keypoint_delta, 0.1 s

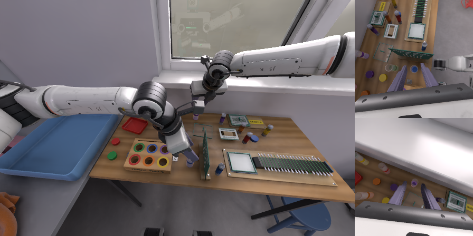R 106 355 469, -8 87 48, 99 0 16, 49. L 52 379 221, 41 91 8, 20 0 -98, 48. Base. Camera 490, 0 70 72, 100 0 0

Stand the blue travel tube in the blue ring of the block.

R490517518524494526526494496 L500500500500499500500500500 B500500500
